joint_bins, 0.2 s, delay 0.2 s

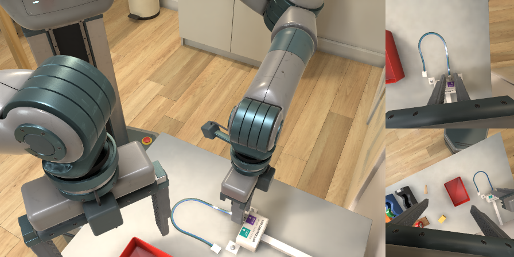R joints 87 16 -72 67 -100 104 -131, 734 -103 1032, 0 0 -100, 0 100 0, 128. L joints 72 27 -81 81 -106 88 -94, 683 153 837, 0 0 -100, -54 84 0, 24. Torso joints 714. Base. Camera 976 -106 1496, -61 31 -73, 47 88 -1

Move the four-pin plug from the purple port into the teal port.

128 128 128 128 128 128 128 255 128 128 128 128 128 128 128 47 128 128 128 128
